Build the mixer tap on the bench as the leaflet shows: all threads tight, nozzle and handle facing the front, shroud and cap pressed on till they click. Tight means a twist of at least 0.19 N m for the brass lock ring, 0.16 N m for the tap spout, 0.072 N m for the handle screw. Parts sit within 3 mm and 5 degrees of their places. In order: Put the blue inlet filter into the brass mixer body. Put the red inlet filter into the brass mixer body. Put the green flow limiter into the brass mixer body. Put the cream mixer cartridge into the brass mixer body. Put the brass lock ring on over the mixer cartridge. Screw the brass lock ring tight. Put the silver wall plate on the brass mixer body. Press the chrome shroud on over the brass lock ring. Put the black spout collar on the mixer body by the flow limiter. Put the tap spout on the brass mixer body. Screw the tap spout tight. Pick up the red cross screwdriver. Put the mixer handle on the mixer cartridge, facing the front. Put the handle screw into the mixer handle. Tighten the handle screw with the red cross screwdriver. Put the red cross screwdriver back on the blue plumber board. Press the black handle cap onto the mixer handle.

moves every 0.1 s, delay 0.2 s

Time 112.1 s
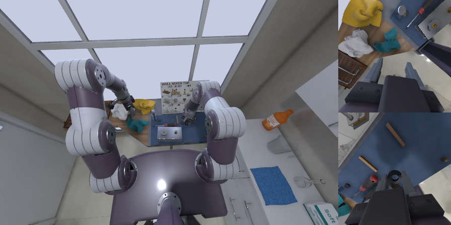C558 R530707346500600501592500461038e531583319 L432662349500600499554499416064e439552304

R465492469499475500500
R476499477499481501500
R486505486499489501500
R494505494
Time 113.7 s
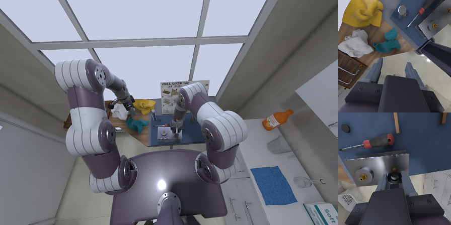C558 R511706330500600500600500506038e518582312 L432662349500600500555500416064e439552304

R501505499
R501505499
R500505499
R500507499
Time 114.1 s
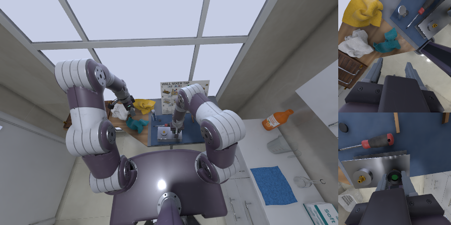C558 R511708330500600500600500506038e518584313 L432662349500600500555500416064e440552304

R501499500500500500500
R501498500
hold
R500499498
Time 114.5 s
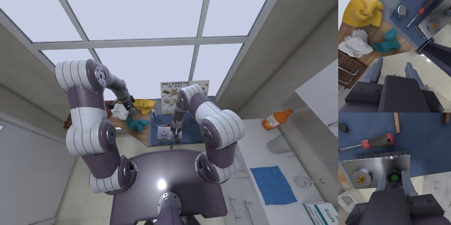C558 R511708330500600501600500506038e518584313 L432662349500600499555499416064e440552305

hold
hold
hold
hold
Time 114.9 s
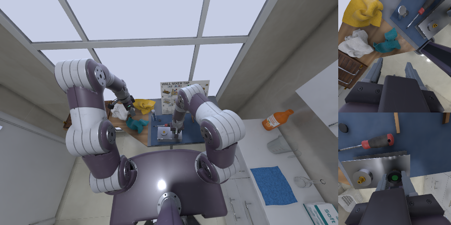C558 R511709330500600501600500506038e518584313 L432662349500600500555500416064e439552304

hold
R501501499
R501503499
R500503499
